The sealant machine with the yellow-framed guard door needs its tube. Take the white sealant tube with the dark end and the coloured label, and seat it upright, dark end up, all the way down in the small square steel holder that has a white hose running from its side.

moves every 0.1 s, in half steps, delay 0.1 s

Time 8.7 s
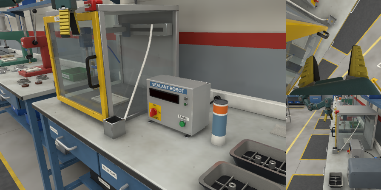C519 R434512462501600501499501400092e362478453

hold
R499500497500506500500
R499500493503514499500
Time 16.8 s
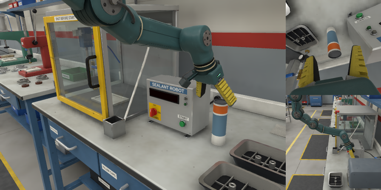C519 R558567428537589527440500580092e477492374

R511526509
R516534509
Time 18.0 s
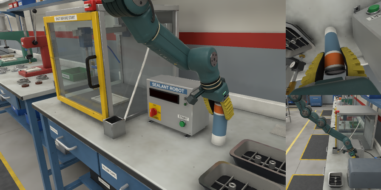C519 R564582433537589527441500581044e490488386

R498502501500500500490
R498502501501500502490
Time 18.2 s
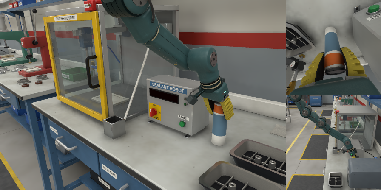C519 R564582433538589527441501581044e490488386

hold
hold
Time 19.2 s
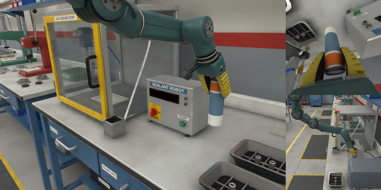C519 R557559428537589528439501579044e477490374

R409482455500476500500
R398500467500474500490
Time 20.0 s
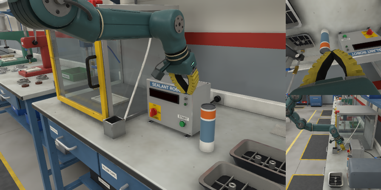C519 R533556420531588535423501564000e457492354

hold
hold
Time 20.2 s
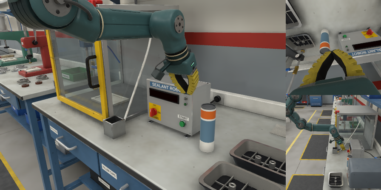C519 R533556420531588535423501564000e457492354

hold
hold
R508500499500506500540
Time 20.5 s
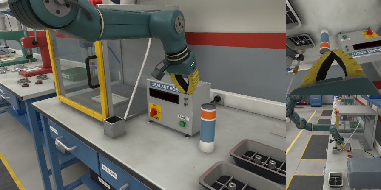C519 R533556420531588535423501564000e457492354

R518504496500514500540
R533516491501526502540
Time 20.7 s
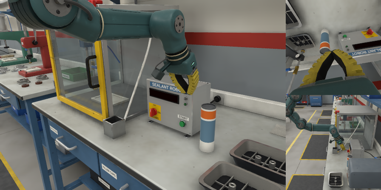C519 R534556420532588534425501567004e458492355

R540530488499534503540
R542540494499532503540
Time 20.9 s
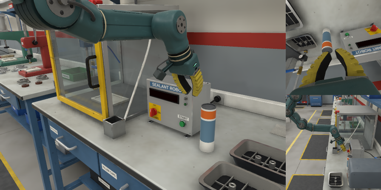C519 R538558419534589531433500574029e460493358

R535546498498526501540
R523538500500516500540
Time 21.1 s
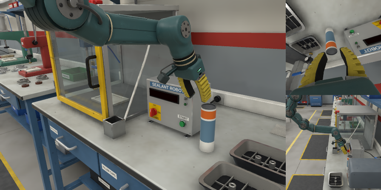C519 R542563418536589526442500581056e463494361

R511524502500508500529
R504512501
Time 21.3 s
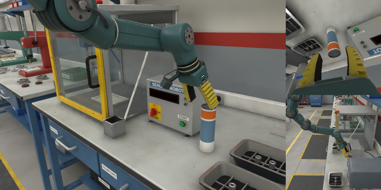C519 R544566419537589525446500584083e465494362

R501504502
hold
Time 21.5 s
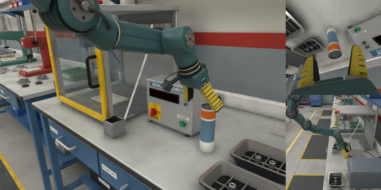C519 R545567419538589524446500584092e465494363

hold
R505512502500500500490
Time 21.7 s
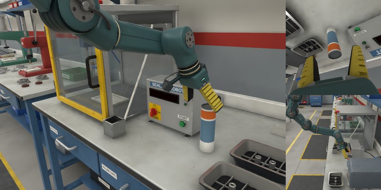C519 R544567419538589524446500584092e465494363

R511526507
R516534509
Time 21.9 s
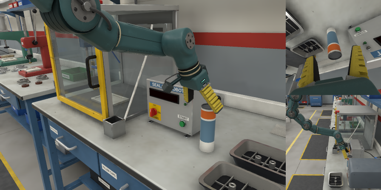C519 R545569419538589524446500584089e465494363

R517538511
R517540511
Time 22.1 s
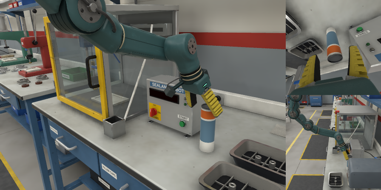C519 R547573420538590524446500584082e467495365

R516538509500500500488
R515534507
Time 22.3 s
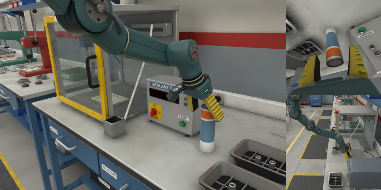C519 R549578422538590524446500584076e472495370

R513528506502500499460
R508516504502500499460
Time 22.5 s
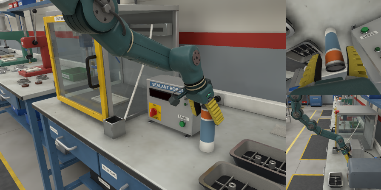C519 R551581423538589524446500584064e474495372

R503508501500500500460
R501502502500500500460
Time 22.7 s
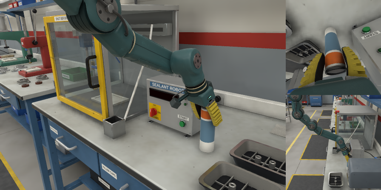C519 R551582423538589525446500584046e474495372

R498502501500500500490
R498504501500500500490
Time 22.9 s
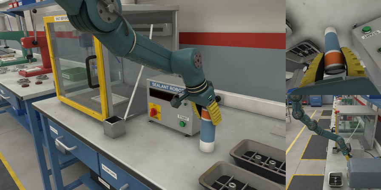C519 R551582423538589524446500584044e475495373

R498504501500500500490
R497504499501500502490
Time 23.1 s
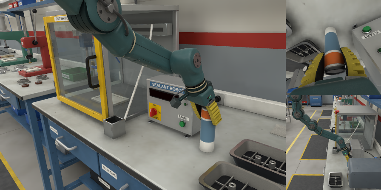C519 R551582423538589524446501584044e474495373

hold
hold
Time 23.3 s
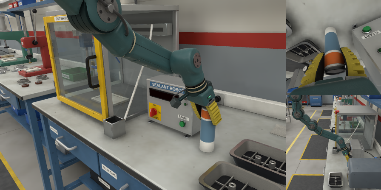C519 R551582423538589524446500584044e474495373

hold
R500486500500500500500
R500466500
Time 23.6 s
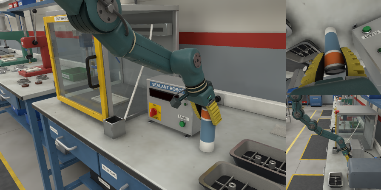C519 R551582423538589524446500584044e474495373

R503432501
R498410501
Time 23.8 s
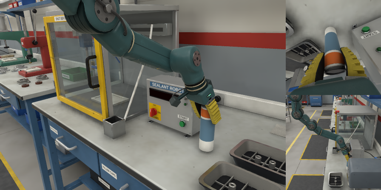C519 R551578423538589524446500584044e472495370

R485400493500498500500
R468404488500494500500
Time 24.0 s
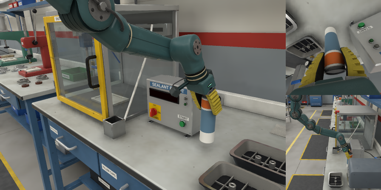C519 R550568422538589524446500584044e469493367

R440432478500484500500
R414464478500476500500
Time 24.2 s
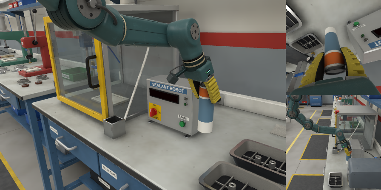C519 R546558420537589525444500583044e463492361

R399488494500470500500
R399492520501468497500
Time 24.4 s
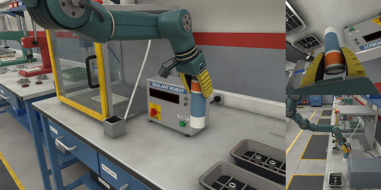C519 R536556418535589528436501577044e457492354

R400496541502468499500
R400498549500466500500
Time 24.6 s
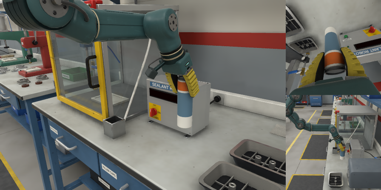C519 R525556421532589532428501569044e454492349

R405496556502466499500
R406496558502468499500
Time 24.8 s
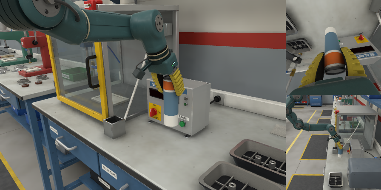C519 R515556426528589535420502560044e453492347

R407498561501468502500
R407496563501466502500e509496508
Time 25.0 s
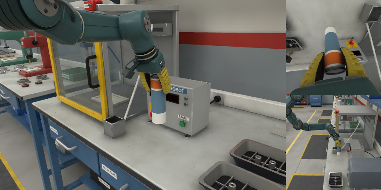C519 R505556432524589539414502550044e453492346

R408496565502466499500e509496514
R408496565502468499500e509500520
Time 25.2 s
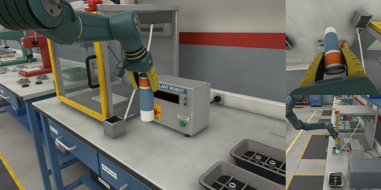C519 R495556438519589541408502540044e454491347

R407498563501468502500e507504527
R409498563501468502500e503502533
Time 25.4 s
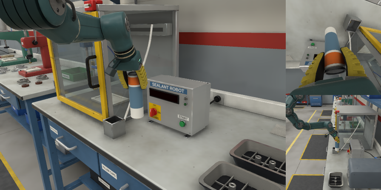C519 R485556445515589543404502529044e455492350

R413500561500470500500e500500538
R421504554502476499500
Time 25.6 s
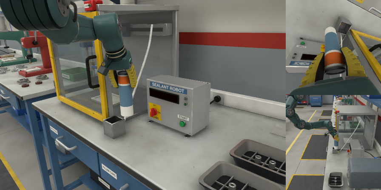C519 R476556451510589544402502518044e455492354

R443514538503486501500
R467520522501494502500
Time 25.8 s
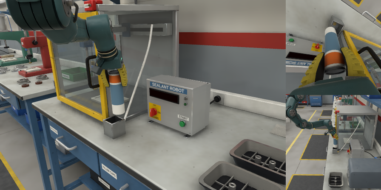C519 R468557456507589545401502510044e455492358

R486512509
hold
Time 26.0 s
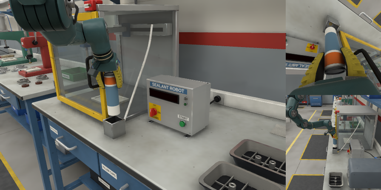C519 R466560458506589545400502509044e454493359

hold
hold
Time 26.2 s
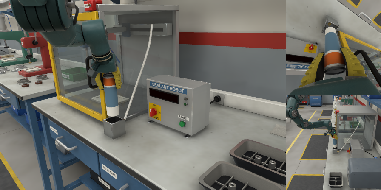C519 R465560458506589545400502509044e454493359

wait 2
R499506503
R499514503
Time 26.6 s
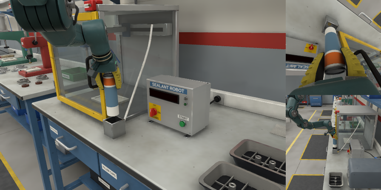C519 R465560458506589545400502509044e454493359

R501518502
R500520500
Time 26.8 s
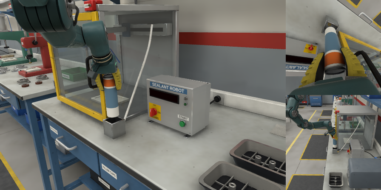C519 R465562458506589546400502509044e454493360

R500522500
R501520502
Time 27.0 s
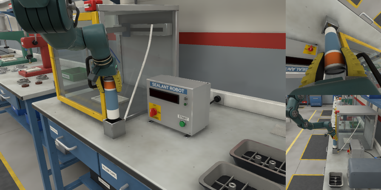C519 R465564458506589545400502509044e454494360

R500526500
R499532498
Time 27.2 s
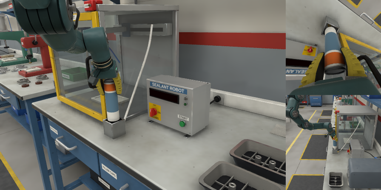C519 R465567458506589545400502509044e454494361

R500536500
R500538500
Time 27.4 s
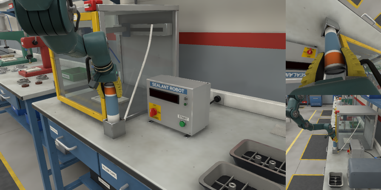C519 R465571458506589545400502509044e454495362

R500534500
R499530498
